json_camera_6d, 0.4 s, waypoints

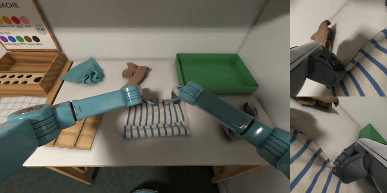R 152 29 720, 0 62 78, -1 -78 62, 0, tips 17 45 120, 21 57 124, 4 56 123. L -35 30 718, 0 60 80, 1 80 -60, 0, tips 15 -43 122, 22 -55 125, 4 -53 124. Base. Head 0 52. Camera 596, 0 -62 -78
{"right": {"position": [0.152, 0.029, 0.720], "rotation": [-1.000, 0.003, -0.006, -0.006, -0.783, 0.621], "gripper": 0.000, "thumb": [0.017, 0.045, 0.120], "index": [0.021, 0.057, 0.124], "middle": [0.004, 0.056, 0.123]}, "left": {"position": [-0.035, 0.030, 0.718], "rotation": [1.000, -0.007, 0.005, 0.009, 0.803, -0.596], "gripper": 0.000, "thumb": [0.015, -0.043, 0.122], "index": [0.022, -0.055, 0.125], "middle": [0.004, -0.053, 0.124]}, "base": [0.000, 0.000, 0.000], "head": [0.000, 0.901]}

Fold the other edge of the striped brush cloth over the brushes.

{"right": {"position": [0.152, 0.033, 0.720], "rotation": [-1.000, 0.004, -0.005, -0.006, -0.781, 0.625], "gripper": 0.000, "thumb": [0.018, 0.060, 0.115], "index": [0.020, 0.044, 0.119], "middle": [0.004, 0.051, 0.122]}, "left": {"position": [-0.035, 0.032, 0.720], "rotation": [1.000, -0.005, 0.006, 0.008, 0.800, -0.600], "gripper": 0.000, "thumb": [0.018, -0.062, 0.113], "index": [0.019, -0.039, 0.118], "middle": [0.005, -0.049, 0.121]}, "base": [0.000, 0.000, 0.000], "head": [0.000, 0.901]}
